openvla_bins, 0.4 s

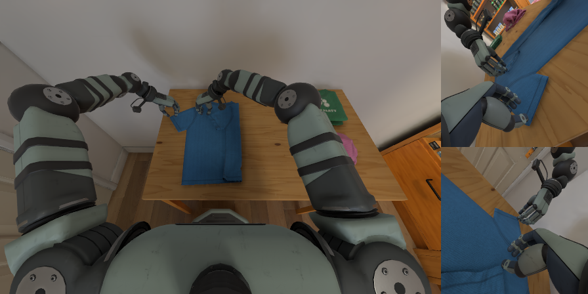R -74 -161 689, 0 50 87, -98 -16 9, 16, tips 13 25 104, 18 53 105, 3 54 105, -11 54 102. L -230 -153 694, 1 50 87, -98 17 -9, 20, tips 13 -23 104, 18 -56 105, 3 -56 105, -10 -56 102. Base. Head 0 60. Camera 563, 0 -49 -87

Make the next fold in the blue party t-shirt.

120 138 109 128 124 123 54 128 127 128 128 129 128 128 128 128 128 129 128 129 129 130 128 129 131 63 128 128 128 128 128 128 128 128 128 128 128 128 128 128 128 128 128
